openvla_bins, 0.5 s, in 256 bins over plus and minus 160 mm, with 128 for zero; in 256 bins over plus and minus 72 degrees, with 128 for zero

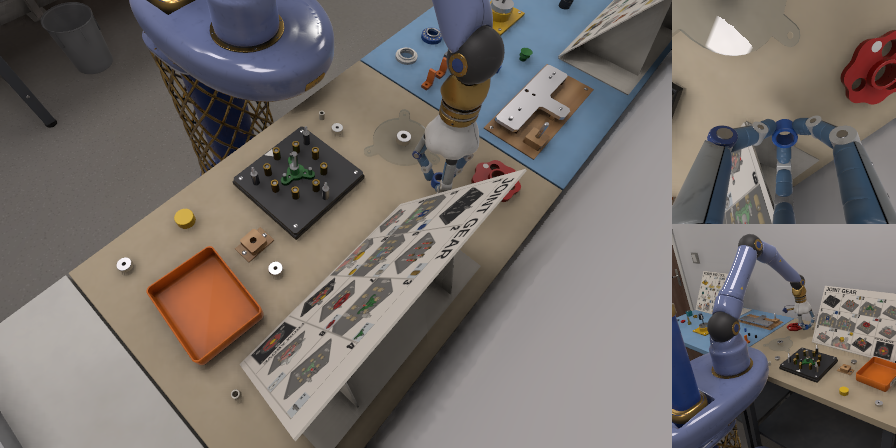R 196 -86 732, 3 57 82, 82 45 -34, 22, tips 0 -18 146, 17 9 145, -17 10 145. Base. Camera 1517, 3 -47 -88

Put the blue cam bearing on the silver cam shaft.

40 103 121 130 118 111 13 128 128 128 128 128 128 128 128 128 128 128 128
